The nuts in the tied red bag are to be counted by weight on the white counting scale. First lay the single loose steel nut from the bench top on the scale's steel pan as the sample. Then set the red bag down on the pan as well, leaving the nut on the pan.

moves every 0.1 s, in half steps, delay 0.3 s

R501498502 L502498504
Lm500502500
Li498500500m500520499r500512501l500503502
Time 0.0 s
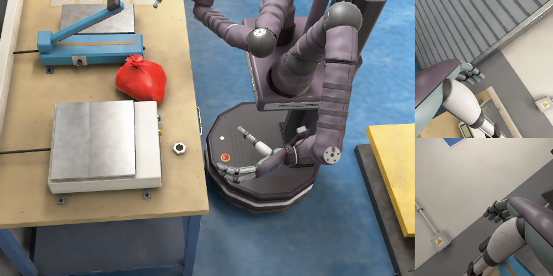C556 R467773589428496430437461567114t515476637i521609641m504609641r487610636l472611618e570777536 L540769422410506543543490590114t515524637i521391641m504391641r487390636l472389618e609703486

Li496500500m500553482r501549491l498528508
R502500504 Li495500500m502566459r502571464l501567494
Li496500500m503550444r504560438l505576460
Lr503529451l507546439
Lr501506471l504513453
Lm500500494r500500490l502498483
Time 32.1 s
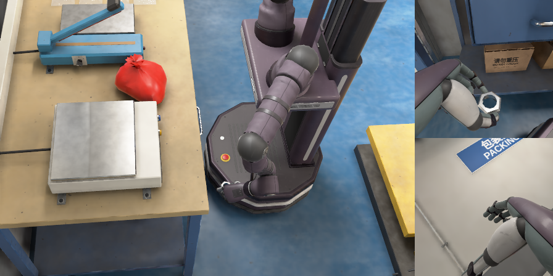C556 R467674589428496430437461567114t515476637i521609641m504609641r487610636l472611618e600713567 L556938482481585550593500536026t516490640i515437641m507462565r491463557l477464552e563807450

L500496500t503478497
hold
hold
L509470484502494499500
L518442466504488500500
L524412444504480500500t500477497
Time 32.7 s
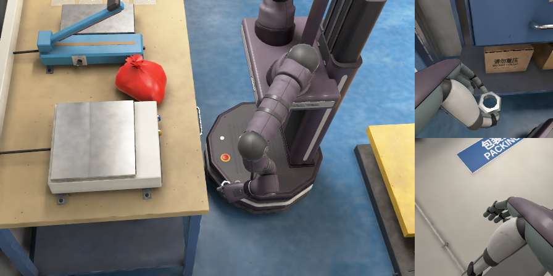C556 R467673589428496430437461567114t515476637i521609641m504609641r487610636l472611618e599713567 L556938482481585550593500536026t518491640i515437641m507462565r491463557l477464552e563806450

L528398433506474499500
L527390427504472498500
L525388423504472498500
L520386423502472499500e524386490
L518386423502472499500
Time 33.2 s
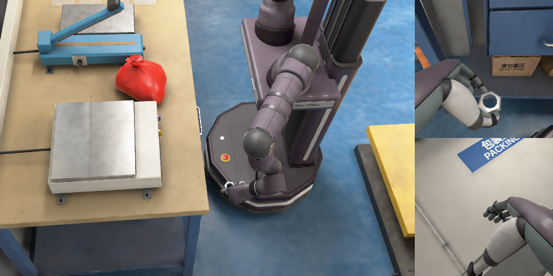C556 R467673589428496430437461567114t515476637i521609641m504609641r487610636l472611618e599713567 L560923472475584549588498547026t518490640i515437641m507462565r491463557l477464552e568790444

L515388422502472499500
L512388421499472498500
L509388420499474498500
L505388420499474498500
L501388420498474496500
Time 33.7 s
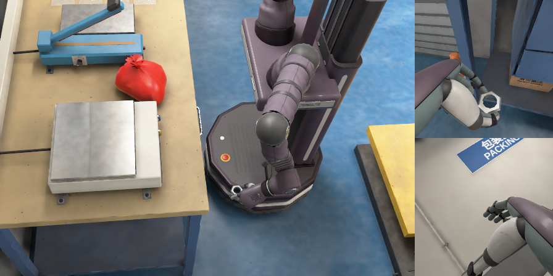C556 R467673589428496430437461567114t515476637i521609641m504609641r487610636l472611618e599713567 L563899454467583544576497565026t518490640i515437641m507462565r491463557l477464552e574764444

L496388420496472497500
L493386422496472497500
L486386423495472498500e525396559
L479386427495472498500t499478496i502522491
L471386429495472498500
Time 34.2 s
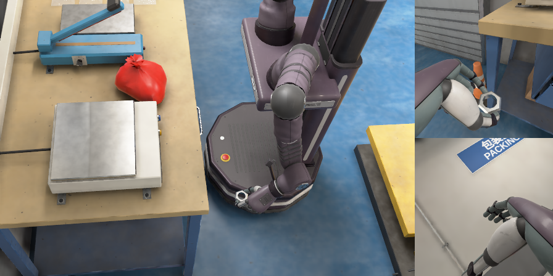C556 R467673589428496430437461567114t515476637i521609641m504609641r487610636l472611618e599713567 L563875436460585535561496579026t518490640i515437641m507462565r491463557l477464552e580739452

L462386437494472501500
L452386444493472504500
L437390459492474506500
L422396473493476508500
L413410494492480511500
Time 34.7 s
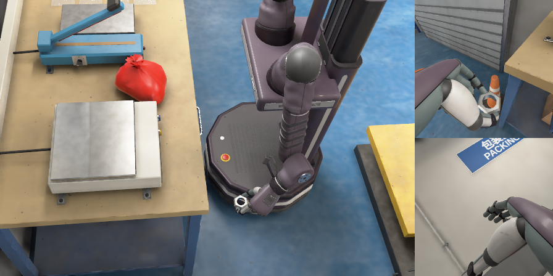C556 R467673589428496430437461567114t515476637i521609641m504609641r487610636l472611618e599713567 L557851419455586522543499590026t517490640i513437640m507462565r491463557l477464552e587718467

L408424511491482514500
L409438528491486514500
L409448542493490513500
L408454553493492513500
L408460565495494512500t499478497i505522492
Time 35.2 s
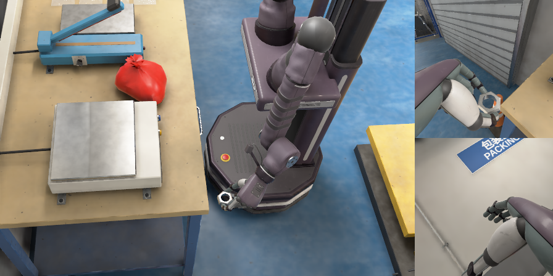C556 R467673589428496430437461567114t515476637i521609641m504609641r487610636l472611618e599713567 L539831415446584509527507596026t517490640i513437640m507462565r491463557l477464552e592708479

L405464578495496512500
L408466590497498511500
L411468597498500508500
L415470604501500506500
L417472608
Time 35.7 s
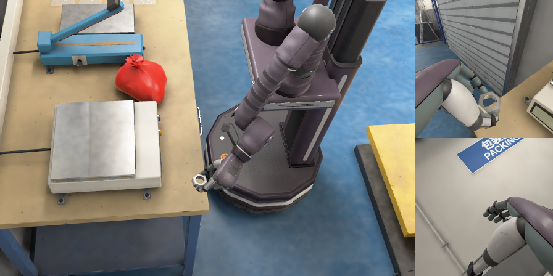C556 R467673589428496430437461567114t515476637i521609641m504609641r487610636l472611618e599713567 L518821427438578502521514597026t515490640i516437641m507462565r491463557l477464552e591705485

L421474610
L422474612503500501500t503478497i501522491
L424474613504500498500
L422476612507500496500
L420478609506498494500
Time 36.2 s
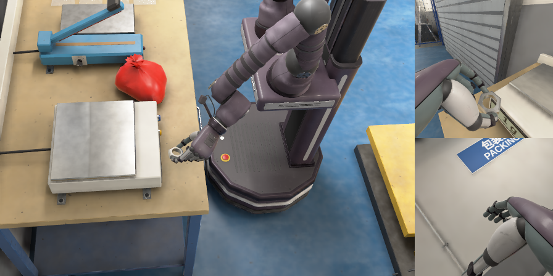C556 R467673589428496430437461567114t515476637i521609641m504609641r487610636l472611618e600713567 L497815452435576502520515597026t515490640i516437641m507462565r491463557l477464552e587703491

L417480603508496494500
L415480595507494492500
L412484586509492491500e440510541
L408488579508490489500
L403496570510488488500
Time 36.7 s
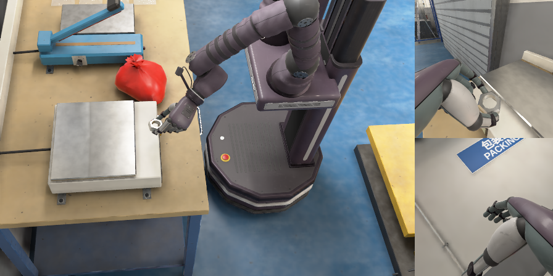C556 R467673589428496430437461567114t515476637i521609641m504609641r487610636l472611618e600713567 L481811473438578504519510598026t516491640i515437641m507462565r491463557l477464552e578703497

L402504563510486488500
L415520550508488489500
L435530535507490492500
L463524520
hold
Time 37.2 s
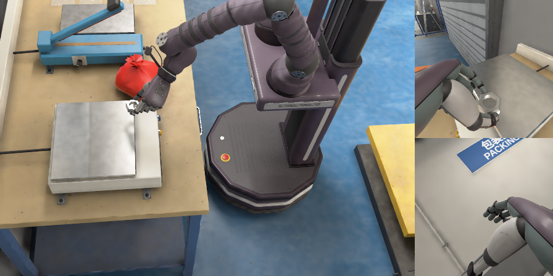C556 R467673589428496430437461567114t515476637i521609641m504609641r487610636l472611618e600713567 L460811489444583504511503599026t516491640i515437641m507462565r491463557l477464552e561709505

hold
hold
L501498502
L501500502
L495514503
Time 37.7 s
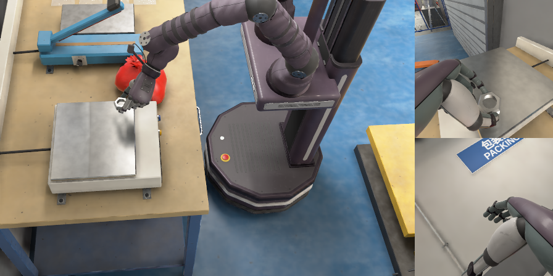C556 R467673589428496430437461567114t515476637i521609641m504609641r487610636l472611618e600713567 L454815492447585504507500600026t516491640i515437641m507462565r491463557l477464552e556712507

L490530503
L488540502
L492540502500498500500
L498534501
L501526502
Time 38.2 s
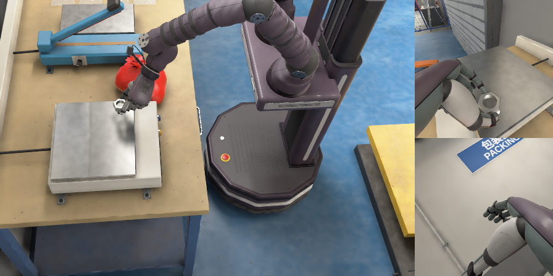C556 R467673589428496430437461567114t515476637i521609641m504609641r487610636l472611618e600713567 L452819492447585504507500600026t516491640i515437641m507462565r491463557l477464552e552714508

L503514501500500500500
hold
hold
hold
hold
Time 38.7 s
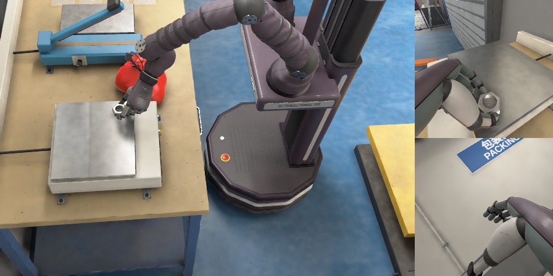C556 R467673589428496430437461567114t515476637i521609641m504609641r487610636l472611618e600713567 L452825492447585504507500600026t516491640i515437640m507462565r491463557l477464552e549717509

hold
L503500501
hold
hold
Lt501489499i501511497
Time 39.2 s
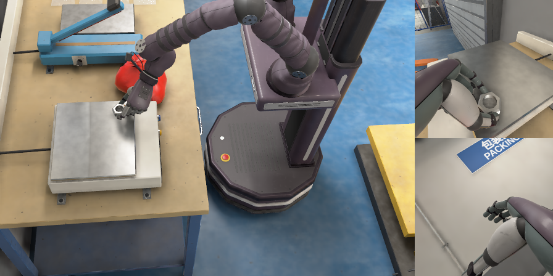C556 R467673589428496430437461567114t515476637i521609641m504609641r487610636l472611618e600713567 L452825492447585504507500600026t516491640i515437640m507462565r491463557l477464552e549717509

Lt499500500i500500501
Lt500502500i500498500
L503500501t500504500i500496500
Lt500509499i500485499m500501503r500502503l500501503
Lt499513499i500478499m500501507r500502506l501502505
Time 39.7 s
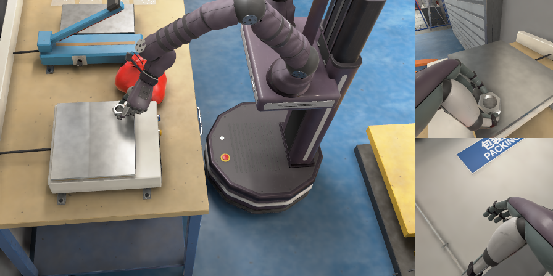C556 R467673589428496430437461567114t515476637i521609641m504609641r487610636l472611618e600713567 L452825492447585503507500600029t516493640i515436641m507462565r491463557l477464552e549717509

Lt498512499i500477499m500500508r500502506l501502505
Lt498504500i500484499m500500507r500501507l501501506
Lt499496500i500496500m500502508r500502508l500502507
Li500505501m500502506l500502505
Lt499495500
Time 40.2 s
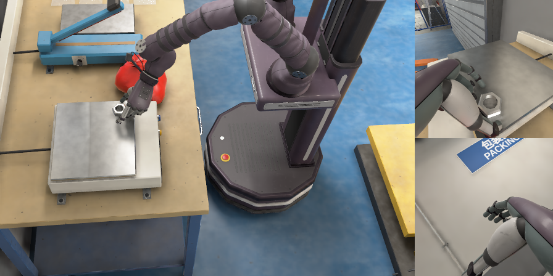C556 R467673589428496430437461567114t515476637i521609641m504609641r487610636l472611618e600713567 L452825492447585504507500600055t516507639i515411639m507463574r491466564l478467558e549717509

Lt499496500i500506501
Lt499493501i500508500m500500499r500500499l500500499
Lt500484500i501516498m500500496r500500496l500500497
L508486502t500489501i500510499m500500497r500500497
L520464499t499505502i499490502m500500499r500500499l500500499
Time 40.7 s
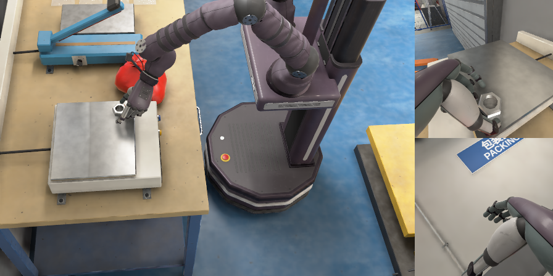C556 R467673589428496430437461567114t515476637i521609641m504609641r487610636l472611618e600713567 L452825492447585504507500600044t516500639i515417640m507465579r491468570l478468562e549717509

L533436507500502500500t499529500i499470503m500500503r500500503l500500502
L548416522500504500500t500533497i500467501l500500503
L552418551501508502500t500523495i500478498
L551436582500512504500m500500501
L543458606500516504500
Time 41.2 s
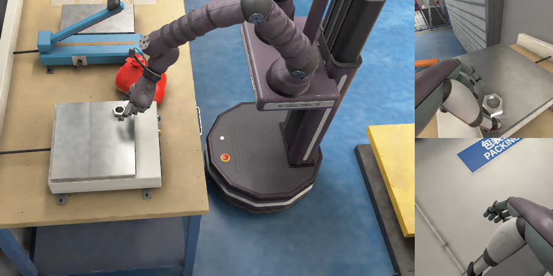C556 R467673589428496430437461567114t515476637i521609641m504609641r487610636l472611618e600713567 L456816493447585504508500600068t515515641i515400642m507465579r491468570l478468562e557711507

L538474618500518504500
L535482624502520504500
L535484624502520504500
L532484619502518504500
L531486608500514504500
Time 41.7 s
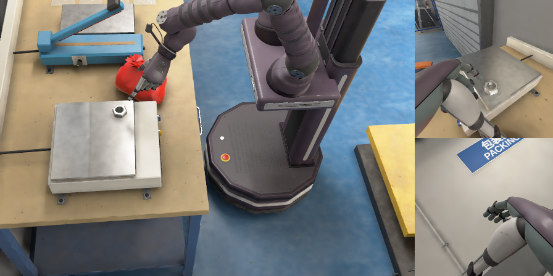C556 R467673589428496430437461567114t515476637i521609641m504609641r487610636l472611618e600713567 L466807515445583511519500598082t515525637i515391640m507465580r491468570l478468563e567705509

L527490592499512503500
L522492575501510502500
L514492552
L509496529
hold
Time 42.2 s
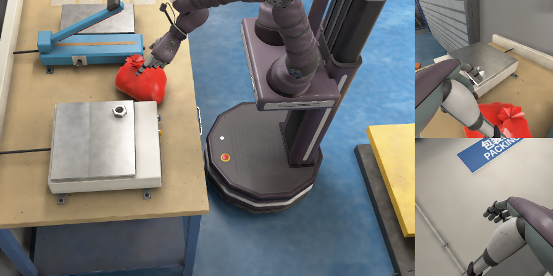C556 R467673589428496430437461567114t515476637i521609641m504609641r487610636l472611618e600713567 L471804538445581517530500596082t515525637i515391640m507465580r491468570l478468563e569703515

hold
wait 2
Li501500500m500500505r500500501
Li503500500m499497522r500501516l500503507
Li505500500m497467550r498486545l498501533
Li505500500m498443552r496451561l494471558
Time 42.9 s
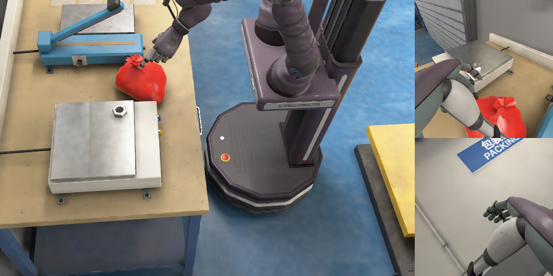C556 R467673589428496430437461567114t515476637i521609641m504609641r487610636l472611618e600713567 L472804541445581518531500595082t515525637i515391640m507466583r491468571l478469563e569703516

Lm499434535r496425547l492428550
Lm500463510r499446520l495426522
Lm500479501r500475502l499450496
Lm500491500r500488499l503486494
Ll502492496
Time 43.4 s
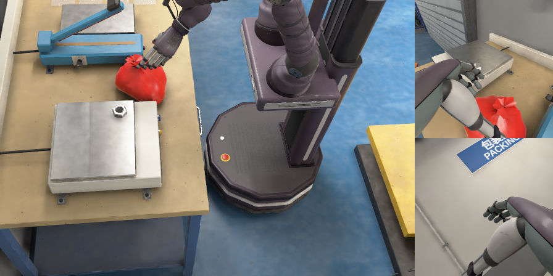C556 R467673589428496430437461567114t515476637i521609641m504609641r487610636l472611618e600713567 L472804541445581518531500595114t515525637i521391640m504399640r488400637l470401624e569703516

Lm500497500l501493497
hold
hold
hold
Ll500501501
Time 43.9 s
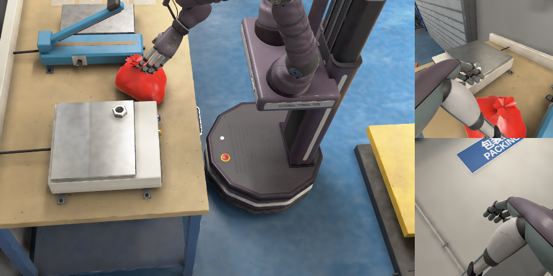C556 R467673589428496430437461567114t515476637i521609641m504609641r487610636l472611618e600713567 L472804541445581518531500595114t515525637i521391640m504391641r487390636l472390619e569703516

Ll500501501
Ll500500501
hold
hold
hold
hold
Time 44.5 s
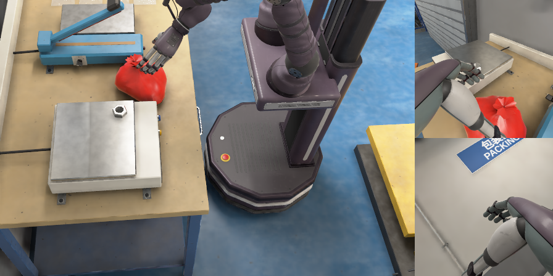C556 R467673589428496430437461567114t515476637i521609641m504609641r487610636l472611618e600713567 L472804541445581518531500595114t515525637i521391640m504391641r487390636l472390619e569703516

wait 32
L488514504t500481502i500513500m500512500r500511500l500511502
L475534509l500512502
L462550514i500512500m500512500r500511500l500512501e449524541
L458556515i500505500m500511500r500511500l500503499e444528544
L461554516i500506500m500505500r500504500l500504500
L465552512i500505500m500505500r500504500l500503500
L472544511t500495501i500503500m500499500r500502500
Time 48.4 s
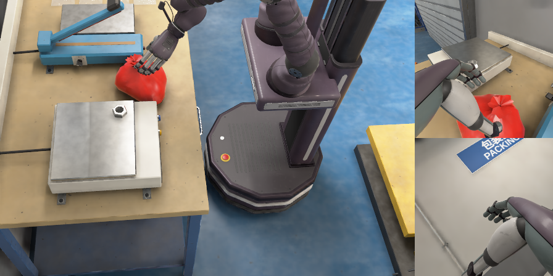C556 R467673589428496430437461567114t515476637i521609641m504609641r487610636l472611618e600713567 L466811543445582518531500595086t515506639i521405640m504405641r487404636l472404621e562706521

L477534508t499500500i500502500m500502500
L488520507t500501500
L495508503
Lt500501500
hold
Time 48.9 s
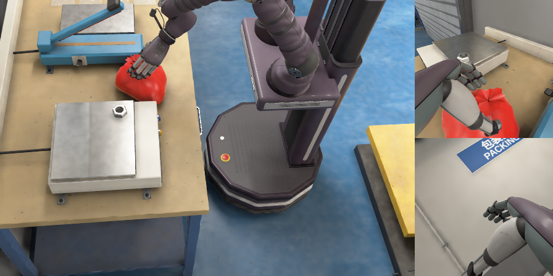C556 R467673589428496430437461567114t515476637i521609641m504609641r487610636l472611618e600713567 L460821545445582518531500595079t515504640i521410640m504410641r487409636l472407621e553712527

hold
Lt500488500i500512500m500512500r500512500l500511500
hold
Lt500489500i500512500m500512500r500512500l500511500
Lt500492500i500512500m500512500r500512500l500511500
Lt500494500i500512500m500512500r500512500l500512500
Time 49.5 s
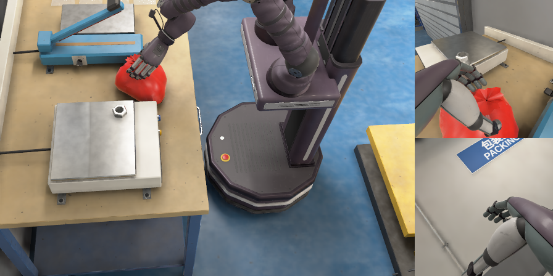C556 R467673589428496430437461567114t515476637i521609641m504609641r487610636l472611618e600713567 L460821545445581518531500595062t515497640i521420640m504419641r487419636l472416621e552712527

Lt500495500i500512500m500512500r500513499l500512500
Lt500494500i500512500m500513500r500513499l500512500
Lt500494500i500511500m500511500r500511500l500512500
Lt500505500i500505500m500506500r500505500l500506500
Lt500500499m500501499r500506500l500507500
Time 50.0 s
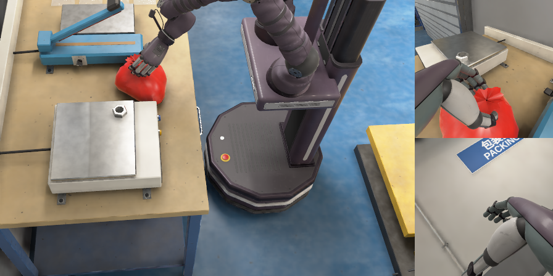C556 R467673589428496430437461567114t515476637i521609641m504609641r487610636l472611618e600713567 L460821545445581518531500595035t515487640i521438641m504437641r487436636l472433621e552712527

Lt501493499i500503498m500500499r500504501
Lt501484498i500506497m500502498r500502501
Lt501484498i500507497m500503499
Lt501484498i499510497m500504499r500502501l500503500
Li499512496r500504500
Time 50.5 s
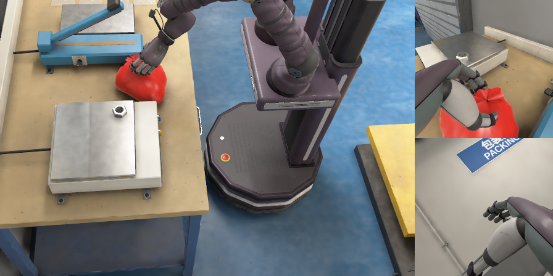C556 R467673589428496430437461567114t515476637i521609641m504609641r487610636l472611618e600713567 L460821545445582518531500595028t515485639i521441641m504445639r487445636l472444621e552712527

Lt502488499
hold
hold
hold
L501478502
L503454501
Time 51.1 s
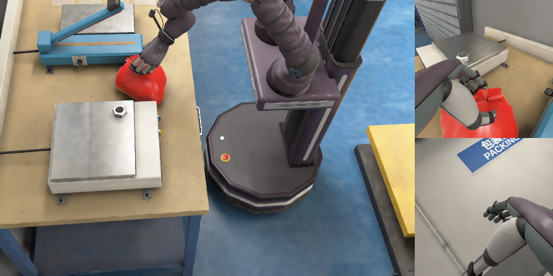C556 R467673589428496430437461567114t515476637i521609641m504609641r487610636l472611618e600713567 L460821545445582517531500595026t514484639i521441641m504446639r487447636l472447621e552712527

L500422500
L502398499
L504376500t504491499i499513496m500504498r500501500
L503366496
L498362488500500500500
L491372471500498500500
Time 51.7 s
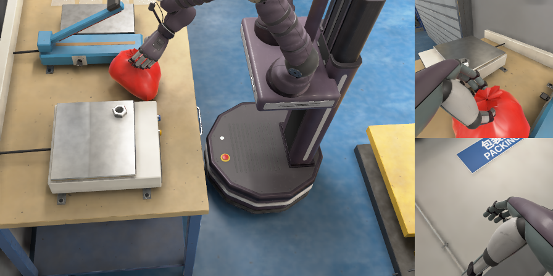C556 R467673589428496430437461567114t515476637i521609641m504609641r487610636l472611618e600713567 L460806545445581518531500595023t514481639i521441641m504445640r487449636l472447621e560707522

L479398439500496500500
L466428411500494500500
L459460390500492500500
L455480381500492500500
L454494380501492502500
